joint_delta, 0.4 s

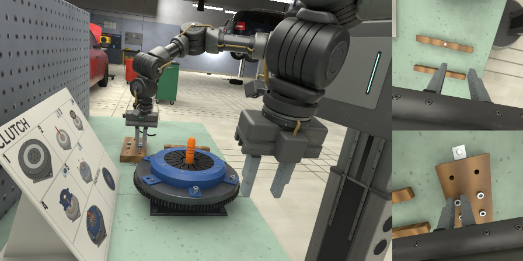R joints 95 41 -124 78 -60 10 -128, 570 -416 48, 0 0 -100, 97 -24 0, 12. L joints 109 34 -110 102 -69 19 -126, 526 216 212, -4 -17 -98, -97 25 -1, 40. Torso joints 801. Base. Camera 789 509 406, -41 -86 -29, -91 39 12

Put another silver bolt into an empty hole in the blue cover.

R588508520551418530524488 L500500500499500500499500 B500500500
